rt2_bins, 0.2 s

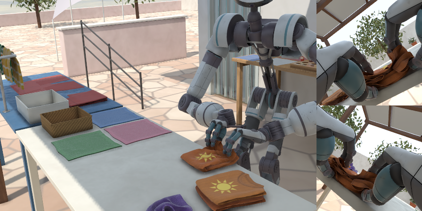R 707 111 42, 77 16 -61, 60 12 79, 27, tips 22 31 153, 29 78 155, 6 77 154. L 734 217 39, 75 -23 -63, -60 19 -78, 32, tips 22 -24 153, 30 -78 155, 6 -75 155. Base. Camera 2048 1004 747, -71 -64 -30, -66 75 -5

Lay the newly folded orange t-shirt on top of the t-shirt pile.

0 128 127 126 128 128 128 220 128 131 128 128 125 128 128 125 128 128 128 126 128 128 128 194 128 128 128 128 131 128 128 131 128 128 128 128
